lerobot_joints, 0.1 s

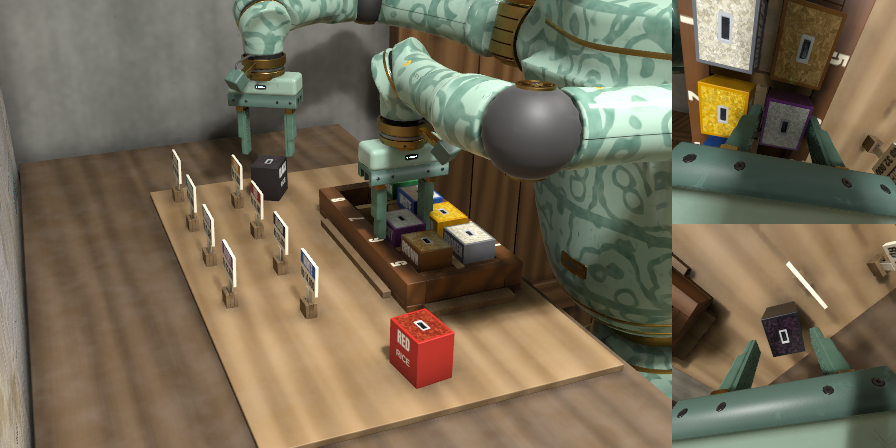R joints 116 64 -98 103 -122 112 -55, 518 -364 92, 0 0 -100, 84 -54 0, 62. L joints 109 6 -92 103 126 -105 40, 421 -59 67, 0 0 -100, 100 -1 0, 54. Torso joints 210. Base. Camera 865 855 541, -32 -85 -42, -93 36 -1
{"right_j1.pos": 115.8, "right_j2.pos": 64.0, "right_j3.pos": -97.6, "right_j4.pos": 103.4, "right_j5.pos": -121.6, "right_j6.pos": 112.0, "right_j7.pos": -54.6, "right_grip.pos": 57, "left_j1.pos": 108.6, "left_j2.pos": 5.7, "left_j3.pos": -92.4, "left_j4.pos": 103.2, "left_j5.pos": 126.2, "left_j6.pos": -104.6, "left_j7.pos": 39.7, "left_grip.pos": 49, "t1.pos": 209.5, "forward.pos": 0.0, "left.pos": 0.0, "turn_left.pos": 0.0}

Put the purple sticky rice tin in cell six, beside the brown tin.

{"right_j1.pos": 115.9, "right_j2.pos": 64.0, "right_j3.pos": -97.7, "right_j4.pos": 103.5, "right_j5.pos": -121.7, "right_j6.pos": 112.0, "right_j7.pos": -54.6, "right_grip.pos": 57, "left_j1.pos": 108.6, "left_j2.pos": 5.7, "left_j3.pos": -92.4, "left_j4.pos": 103.2, "left_j5.pos": 126.2, "left_j6.pos": -104.6, "left_j7.pos": 39.7, "left_grip.pos": 55, "t1.pos": 209.5, "forward.pos": 0.1, "left.pos": 0.0, "turn_left.pos": 0.0}
